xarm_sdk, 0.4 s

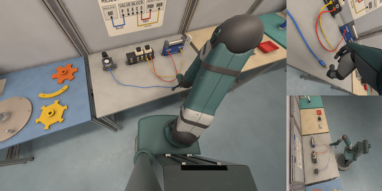R 462 -128 919, 5 -34 -94, 99 12 1, 14, tips 18 26 107, 17 67 108, 6 43 74. Base. Head 0 64. Camera 2 173 1628, 44 0 -90, 0 -100 0
arm.set_servo_cartesian([462.2, -128.3, 919.4, 179.5, 19.9, 96.8])
arm.set_gripper_position(125)
arm.move_thumb(17.5, 26.1, 106.6)
arm.move_index(17.2, 67.3, 107.8)
arm.move_middle(6.3, 43.2, 73.9)
base.move(0.0, 0.0, 0.0)
head.move(0.2, 64.0)

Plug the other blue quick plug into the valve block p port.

arm.set_servo_cartesian([460.2, -135.7, 914.4, 180.2, 21.8, 98.1])
arm.set_gripper_position(127)
arm.move_thumb(17.5, 25.9, 106.6)
arm.move_index(16.8, 67.4, 107.8)
arm.move_middle(6.3, 43.2, 74.1)
base.move(0.1, 0.0, 0.0)
